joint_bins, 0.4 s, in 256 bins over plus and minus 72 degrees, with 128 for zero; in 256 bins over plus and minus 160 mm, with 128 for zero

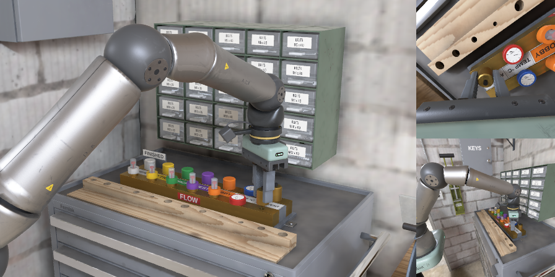R joints 38 39 32 79 -21 68 -154, 605 -192 65, 0 0 -100, 52 86 0, 27. Torso joints 537. Camera -329 -656 493, 81 52 -28, 54 -84 0

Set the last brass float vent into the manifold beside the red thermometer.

128 128 128 129 128 127 129 54 128
